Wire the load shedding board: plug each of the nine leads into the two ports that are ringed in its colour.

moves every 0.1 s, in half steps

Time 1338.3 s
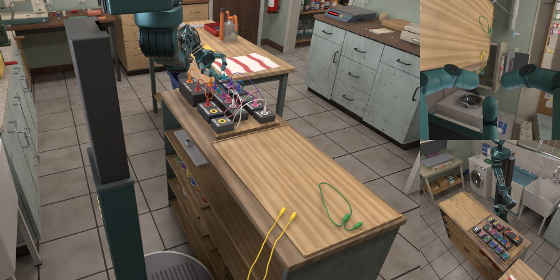C532 R515642594559532426479417448029t500477637i520511636m481511637e471614562

R589524428492540488500
R584524424492538493500
R578524419491536494500
R575524416491538501500
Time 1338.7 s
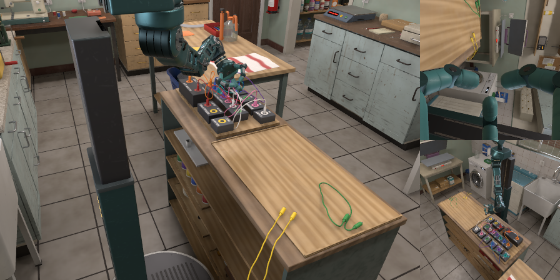C532 R533647577536524410461416462029t500477637i520511636m481511637e485616559

R572522412493540506500
R573522411499544513500
R573522411506546517500
R570518412516546524500
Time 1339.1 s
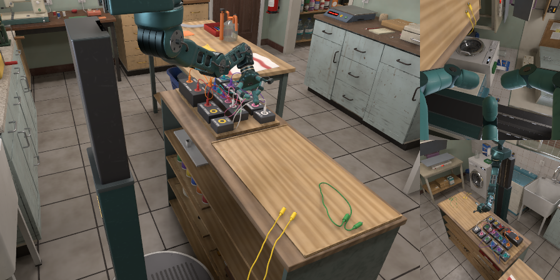C532 R548652557501527404460412475029t500477637i520511636m481511637e503614553

R566518412524546527500
R557514422530546527500
R550512430536544529500
R545512436541540527500
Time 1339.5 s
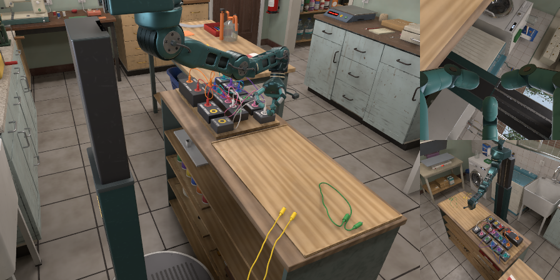C532 R559656540462545419470411465029t500477637i520511636m481511637e523610540

R544510440542536523500
R541510441546536521500
R538508444550536516500
R532508446552534510500
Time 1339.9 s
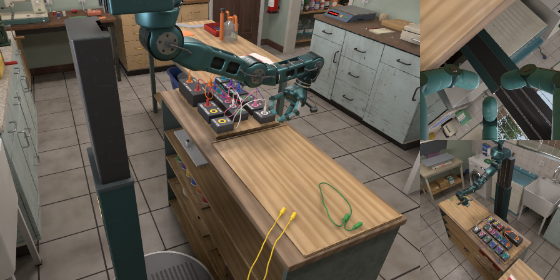C532 R566658529437561452469424443029t500477637i520511636m481511637e536608522

R528508451552532504500
R524508456552528495500
R521506459550522483500
R518506460543514468500
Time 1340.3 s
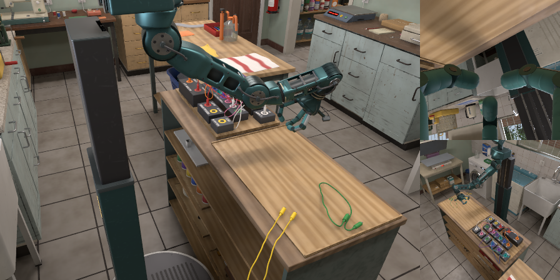C532 R572660520437578491452453426029t500477637i520511636m481511637e537618503

R519506458533506455500
R528510442527496448500
R541514426523490449500
R551518411519490452500
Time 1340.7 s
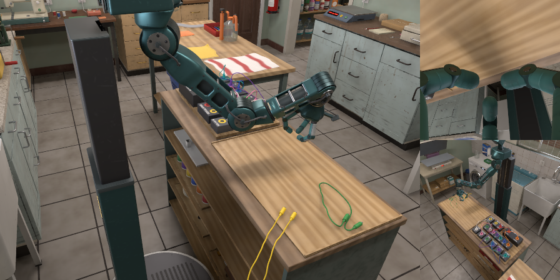C532 R580663507471595508443490418029t500477637i520511636m481511637e527632490

R554522403519492458500
R555524401518502462500
R553524401517514464500
R549524399516526465500
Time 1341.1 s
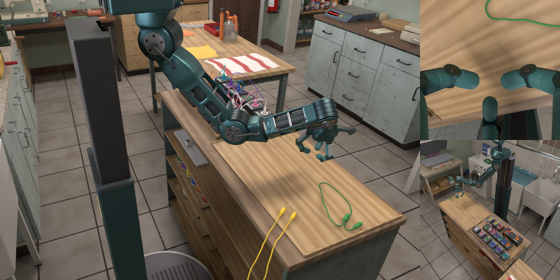C532 R593669485500598521440517422029t500477637i520511636m481511637e522636476

R547524398515534467500
R545524399515538469500
R541528398511542472500
R535528396507542477500
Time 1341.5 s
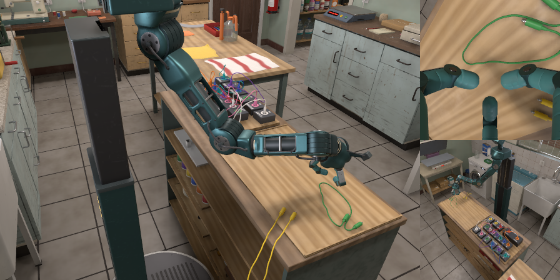C532 R603674462529592527426539445029t500477637i520511636m481511637e515638466

R532528399505540483500
R527528418501534487500
R522526444497524492500
R513516473497514497500
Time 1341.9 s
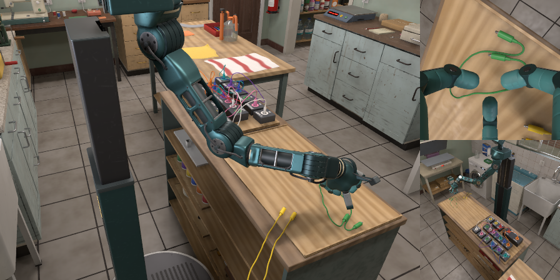C532 R609680446541589520419545462029t500477637i520511636m481511637e514638461

R505504493
hold
hold
hold
hold
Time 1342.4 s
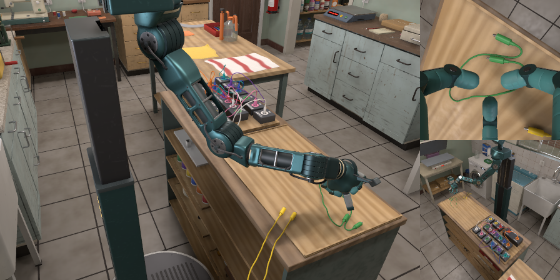C532 R609680446541589519419545463029t500477637i520511636m481511637e514638461

R501500503
hold
hold
hold
R500504500
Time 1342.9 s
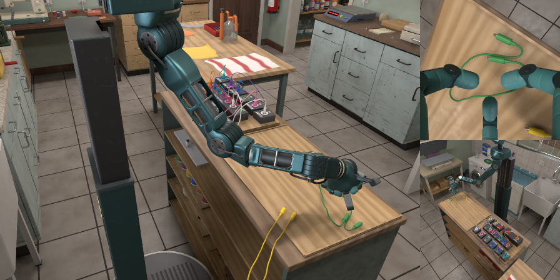C532 R609680446541589519419545463029t500477637i520511636m481511637e514638462

R500516500e500518500
R500532500e500536500
R500546500e500544500
R500550500e500542500
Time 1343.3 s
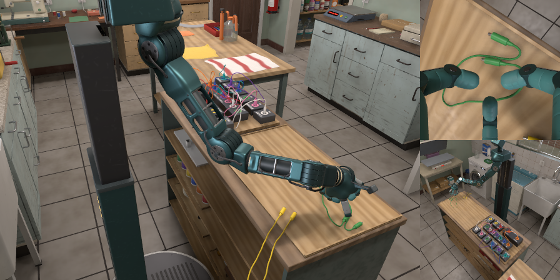C532 R609687446541589519419545463029t500477637i520511636m481511637e514644462

R500548500e500542500
R500542500e500542500
R500528500e500542500
hold
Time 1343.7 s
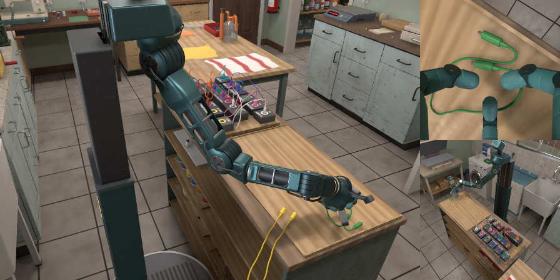C532 R609696446541589519419545463029t500477637i520511636m481511637e514653462

hold
hold
hold
hold
R484494507504496500500
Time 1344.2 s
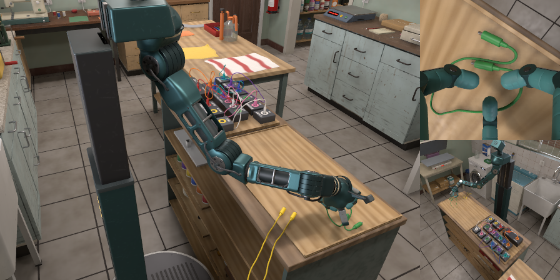C532 R609696446541589519419545463029t500477637i520511636m481511637e514654462

R470486511509492499500
R465486512508492501500
R468490511508494501500
R480494507
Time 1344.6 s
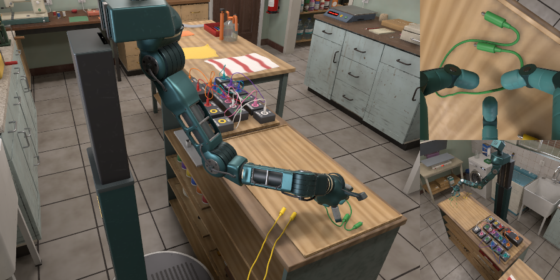C532 R602693449540588526421548462029t500477637i520511636m481511637e509657462

R495500502502498501500
hold
hold
hold
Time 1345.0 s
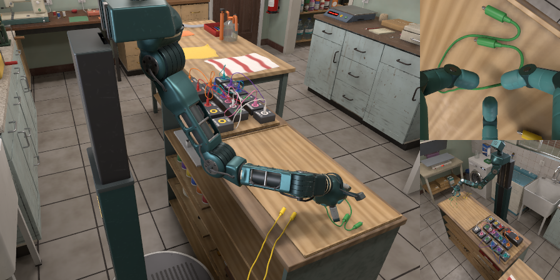C532 R602693449540588527421548461029t500477637i520511636m481511637e509657462

hold
R523516486499498504500
R546536471500496506500
R544542470500496506500
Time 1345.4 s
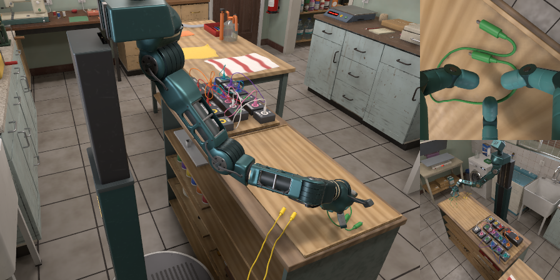C532 R608698445536589528421545460029t500477637i520511636m481511637e515651458

R522542483498496506500
R502538494498496506500
R496528500
R497518501
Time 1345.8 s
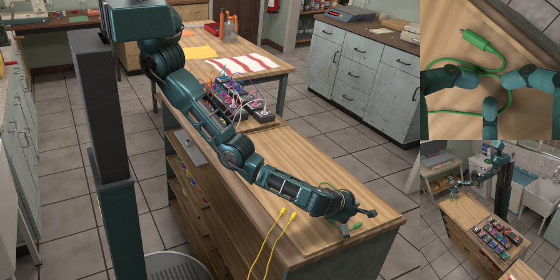C532 R609705444533590528420543457029t500477637i520511636m481511637e521644454

R499512502
R499506504
R494504510
R489502517
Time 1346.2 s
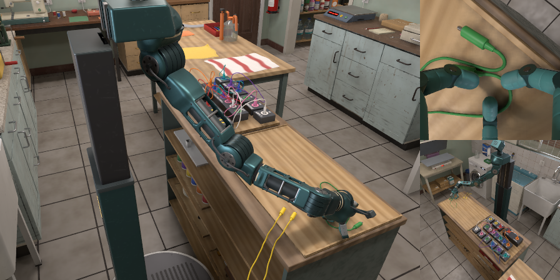C532 R608706445533590528420543457029t500477637i520511636m481511637e521645455

R484502524
R484502524
R485502522i499500501
R489502517
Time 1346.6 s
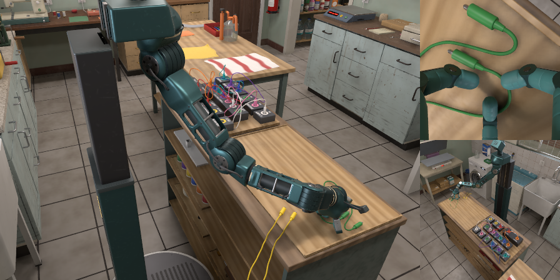C532 R605706450533590527420542457028t500477637i519511636m481511637e516651459

R494502509
hold
R499502502
hold
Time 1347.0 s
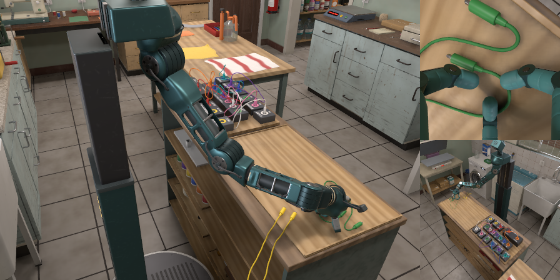C532 R605706450533590528420542457028t500477637i519511636m481511637e515652460

hold
hold
hold
R510502497499506497500t500502500i499499500m502499500
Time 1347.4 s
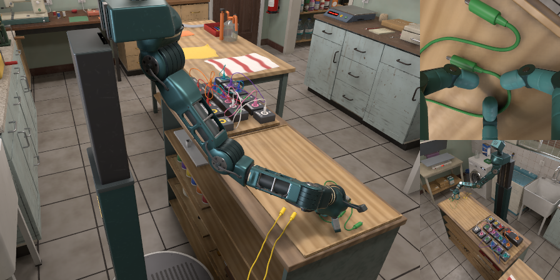C532 R605706450534590527420543458028t500477637i519511636m481511637e515652460

R519502495496512494500t500502499i498499499m502499499
R523502501494514493500t500504498i496497497m505497497
R526502510494514493500t500504498i495497497m505497497
R524502516494512493500
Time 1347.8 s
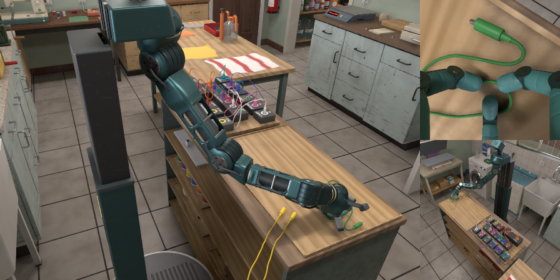C532 R610706451540589520418545464019t500482635i515508634m485509634e514654463

R519500516495508496500t500499501i502501502m498501502
R513502512i504503503m496502503
R508502507i505503504m495503504
R503504503501502498500t500499501i502501501
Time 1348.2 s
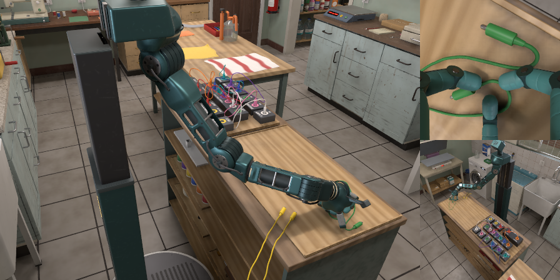C532 R612706453542589518418545466023t500480636i518510637m483510636e515654465

R501504503
R500504504500500500500m497502502
hold
hold
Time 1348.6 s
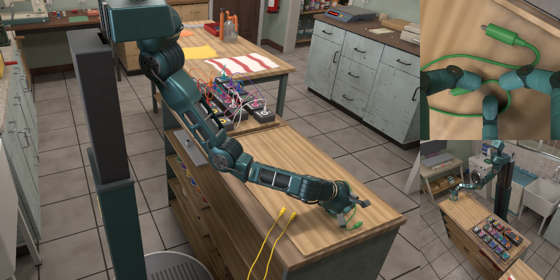C532 R613706453542589518418546466024t500480637i518510637m483510636e515654465

hold
hold
R495504507
R489504511
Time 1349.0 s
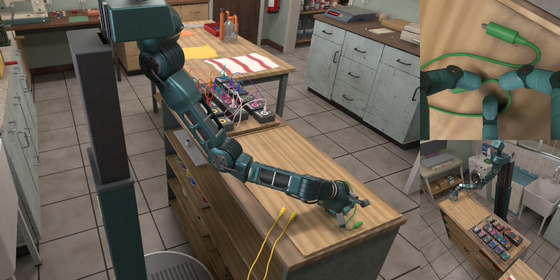C532 R612706454542589518418546466024t500480637i518510637m483510636e515655465

R486504514
R483504515m497502502
R486504514
R489504511
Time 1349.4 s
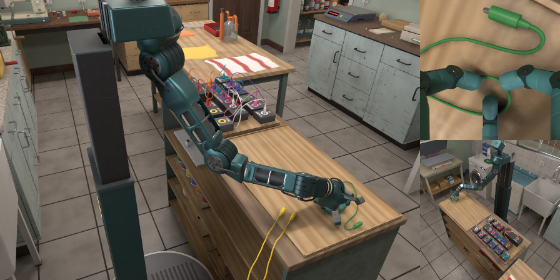C532 R609706456542589518418546466024t500480637i518510637m482510637e511658468

R493498506
R497488503t500498500i501501500m495503502
R500478506500494500500
R505470509498486499500m499501499
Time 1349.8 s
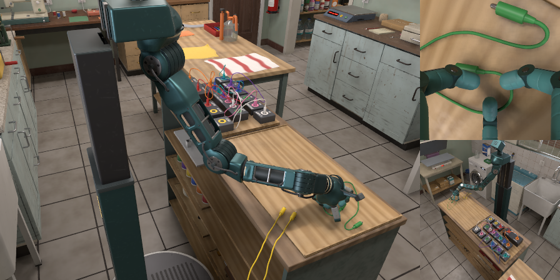C532 R609703458541589519419545464029t500478637i519511637m478513639e510658468

R507472509500482500500m502499498
R505482509500484500500
R504490506
R501498503500496500500
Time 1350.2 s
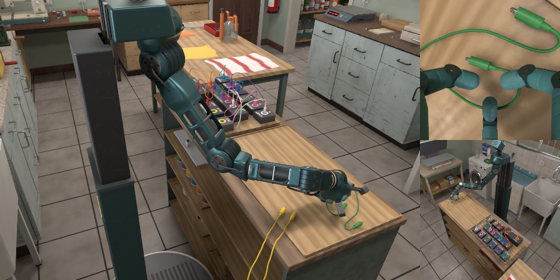C532 R610699459540589522422545456028t500478637i519511637m480511637e513656467

hold
hold
R522508504500510500500
R542518508500518500500
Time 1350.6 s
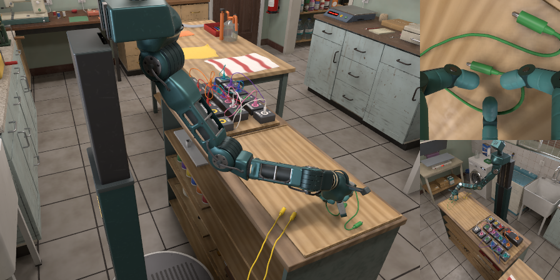C532 R613700460540589521421545459028t500478637i519511637m480511637e515655467

R533526509
R513530505
R501524503
R498514499
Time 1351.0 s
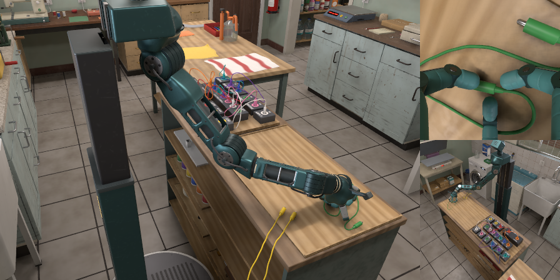C532 R616706461541589519419545462028t500478637i519511637m480511637e518653467

R498508499
hold
hold
Rt500503500i498499500m502499500
Rt500505500i496498500m504498500
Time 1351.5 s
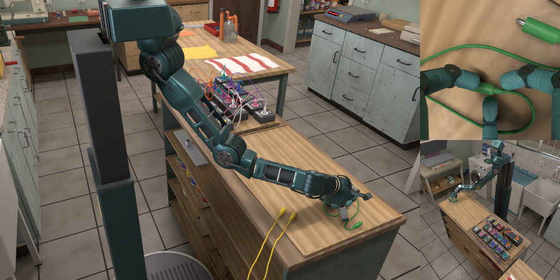C532 R616706461541589519420545462027t500478637i518511636m481511636e518653467

hold
Rt500504500i496498501m504498501
Rt500504500i496498501m504498501
Rt500504500i496498500m504498500
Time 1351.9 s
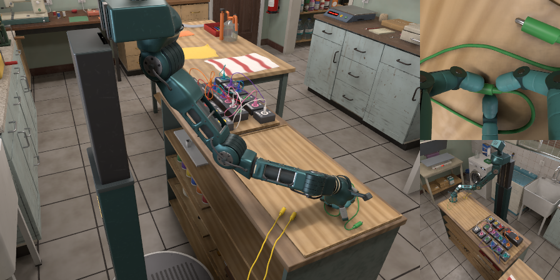C532 R616706461541589519419545462016t500484637i514508637m486508636e518653467

Rt500504500i495497500m502499500
Rt500500499i499499499
Rt500502498i496498497m505497497
Rt500505497i494497496m508496496
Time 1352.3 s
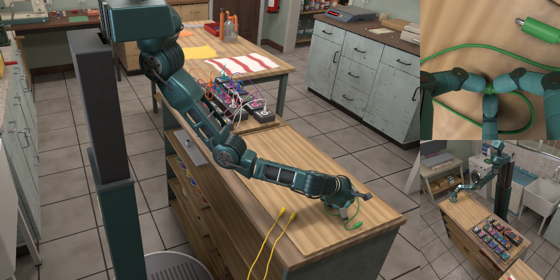C532 R616706461541589519420545462013t500485636i511507637m486508637e518653467

hold
R502498501
R502494501
R502490501m508495495
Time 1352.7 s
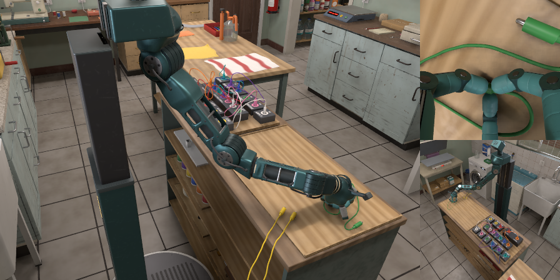C532 R616706461541589519420545462009t500489635i510506636m486508638e518653467

R500484500
R498478499i495497496m507496495
R500474500t500501500m505497497
R500468500
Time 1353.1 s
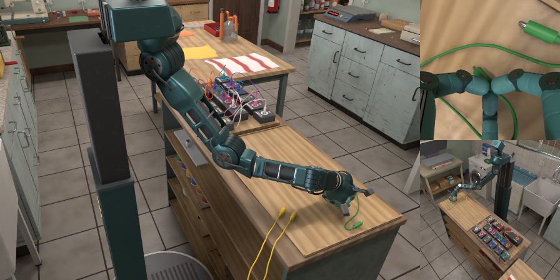C532 R616701461541589519419545462005t500490634i509505636m490506636e517653468

R500464500
R500478500t500502500m505497497
R500492500i495497497
Rt500502499
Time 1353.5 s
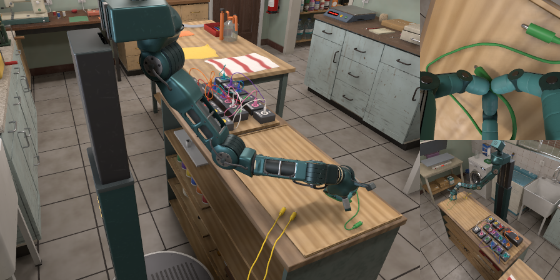C532 R616697461541589519420545462005t500490635i509505636m490506636e517653468

hold
Rt500502499i494497496m506497496
hold
hold
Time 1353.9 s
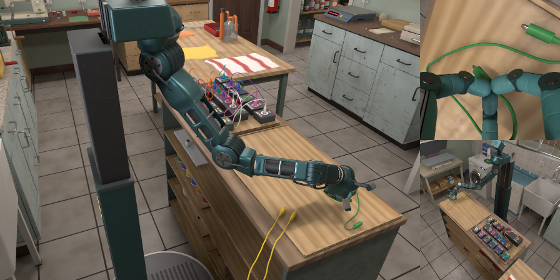C532 R616697461541589519420545462003t500492634i509505636m490506636e517653468

R493474517501492496500t500503498i490494493m510494493
R483448536500482494500t500507495i485491487m515491488
R467438560497474492500t500508494i483490485m517490486
R453444578494468493500t500508495
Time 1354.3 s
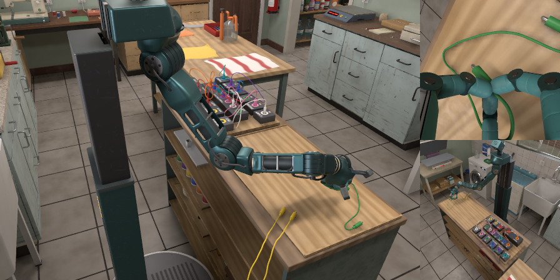C532 R612688468542588523427548452001t500494633i509505636m491505636e514656470

R445452588491466496500
R444460592486464497500
R440468595482464497500i482490485m517490485
R440472596479464498500t500508495
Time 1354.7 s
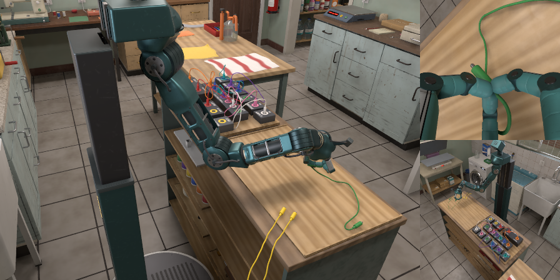C532 R600678488539589524443544430001t500494633i509505637m491505637e509661477

R440474596477462499500
R440474596475464498500
R437476598474466496500
R435476597474468494500
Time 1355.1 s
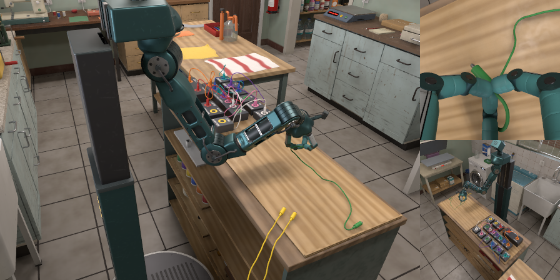C532 R586673509536592517466529411001t500494633i509505637m491505637e506663486

R434480594474472494500
R432482593474476494500
R430482593476478495500
R430484593478480496500
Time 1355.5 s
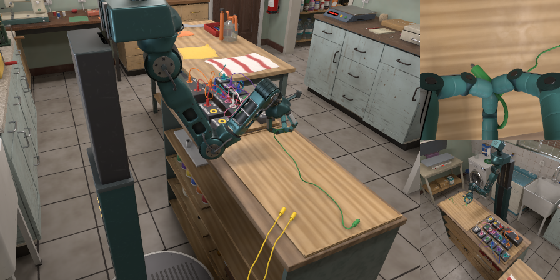C532 R572669529538592505485512402001t500494633i509505637m491505637e502665497

R429488592477484497500
R427490591475488498500
R427490591473490498500
R425492590474494496500
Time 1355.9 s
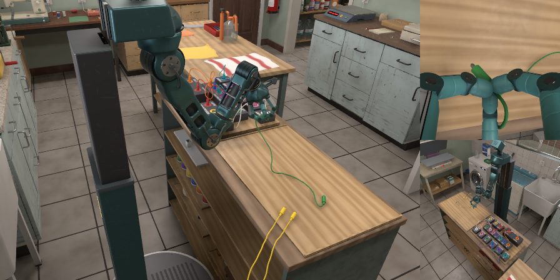C532 R556666548541591491495493400001t500494633i509505637m491505637e498664511

R424494592473500491500
R426498593472506489500
R427500596465506486500
R429502596455502484500
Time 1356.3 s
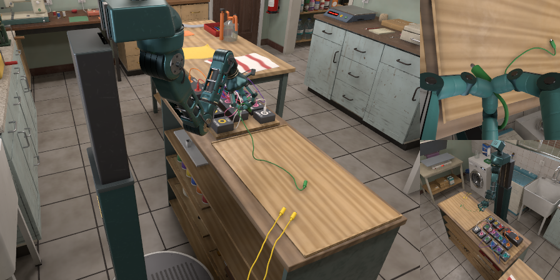C532 R540665568547583470491470405001t500494633i509505637m491505637e489660529

R436506595450494486500
R445508590447484492500
R452512582448470501500
R459516574453462509500
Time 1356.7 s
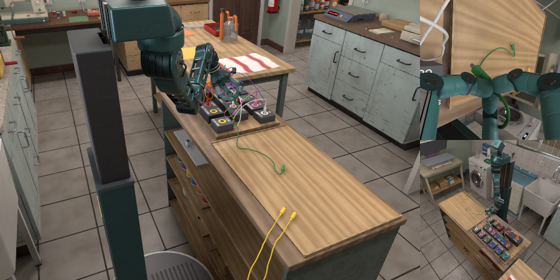C532 R528666587557562447498436423001t500494633i509505637m491505637e480648547

R471518568463454517500
R479520563471450523500
R491522559479446526500
R505524556485444526500
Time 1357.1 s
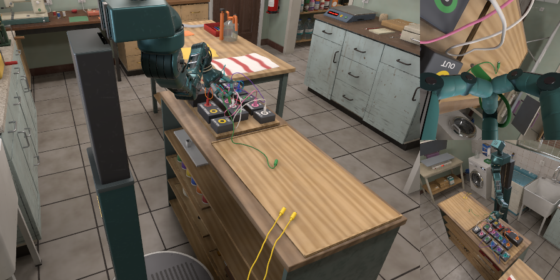C532 R523671602567559455533422447001t500494633i509505637m491505637e479639556

R530528549490444526500
R550530542493446523500
R558524532497454518500
R552514525500464511500
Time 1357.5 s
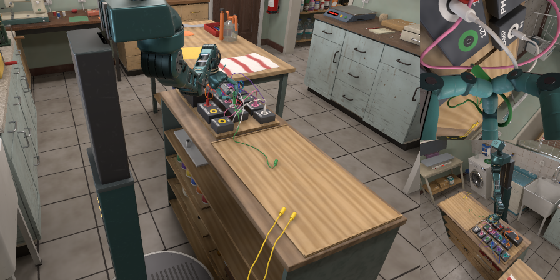C532 R532677612570568478562427471001t500494633i509505637m491505637e485635557

R531506515502480505500
R509500506501492503500
hold
R498500499
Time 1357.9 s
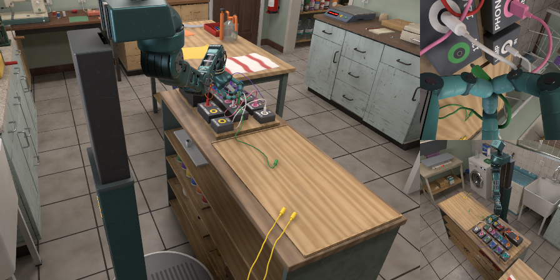C532 R536677614570570485567429477001t500494633i509505637m491505637e488635556

hold
hold
R501500498
R501500498
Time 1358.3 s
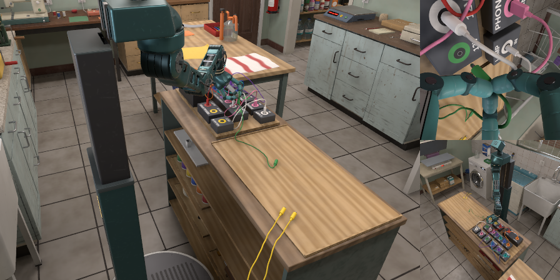C532 R536678614570570485567429477001t500494633i509505637m491505637e488635556

R501500498
hold
hold
R494520509497500503500
R491538516493500506500
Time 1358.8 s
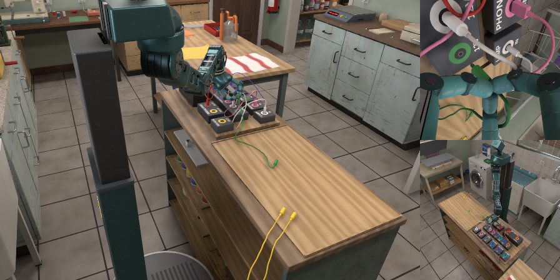C532 R536679615569571485567429477001t500494633i509505637m491505637e488634557

R494530509
R501516498
R505508493500500500500
R507506492
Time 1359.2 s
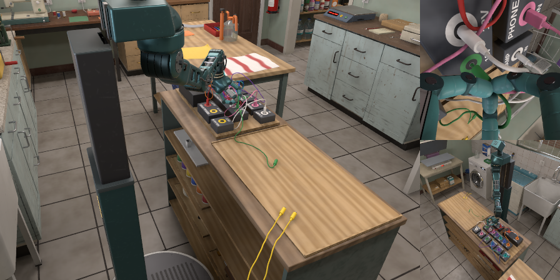C532 R535684615568571483568430479001t500494633i509505637m491505637e488632558

R507506492
R507508492
R504510495
R500510500
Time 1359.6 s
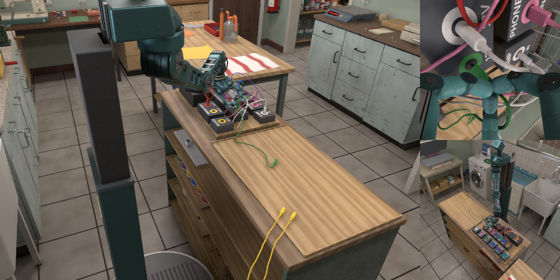C532 R537686614568571483568430479001t500494633i509505637m491505637e489633557

R497514501
R497522501
R499528502
R500530500i482489484
